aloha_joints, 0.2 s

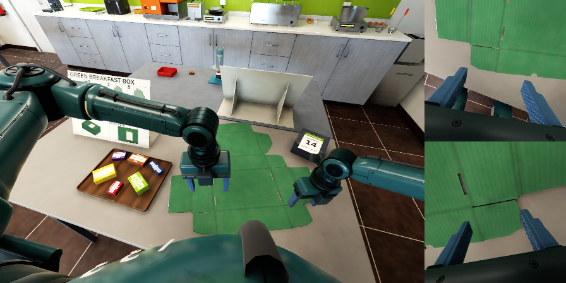R joints 73 48 -102 99 77 -65 37, 430 -218 53, -1 7 -100, 29 -95 -7, 70. L joints 89 34 -101 121 83 -77 99, 350 78 181, 0 -6 -100, 20 -98 6, 78. Torso joints 492. Base. Head 12 45. Camera 109 17 602, 69 15 -71, 21 -98 0
[1.556, 0.588, -1.760, 2.113, 1.455, -1.352, 1.735, 0.71, 1.276, 0.845, -1.782, 1.732, 1.347, -1.137, 0.643, 0.64, 0.492, 0.000, 0.000, 0.000, 0.210, 0.786]

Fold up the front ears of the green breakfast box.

[1.448, 0.672, -1.844, 2.163, 1.284, -1.274, 1.789, 0.65, 1.277, 0.845, -1.781, 1.733, 1.347, -1.139, 0.646, 0.64, 0.492, 0.000, 0.000, 0.000, 0.208, 0.784]
